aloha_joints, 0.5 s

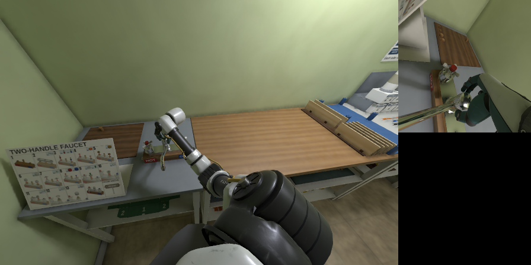R joints 27 20 94 24 -85 -6, 558 -333 141, 0 -1 -100, 99 15 -1, 44, tips 15 17 124, 24 76 125, 7 76 125, -10 40 66, -22 40 59. Torso joints 440. Base. Head -48 42. Camera 48 -67 689, 50 -55 -67, -74 -67 0
[0.476, 0.346, 1.645, 0.421, -1.477, -0.110, 0.46, 0.015, 0.017, 0.124, 0.024, 0.076, 0.125, 0.007, 0.076, 0.125, -0.010, 0.040, 0.066, -0.022, 0.040, 0.059, 0.440, 0.000, 0.000, 0.000, -0.837, 0.733]

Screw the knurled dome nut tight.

[0.748, 0.441, 1.221, 0.974, -1.741, -1.089, 0.43, 0.015, 0.020, 0.124, 0.024, 0.074, 0.125, 0.007, 0.073, 0.125, -0.010, 0.040, 0.066, -0.022, 0.039, 0.059, 0.440, 0.000, 0.000, 0.000, -0.835, 0.733]
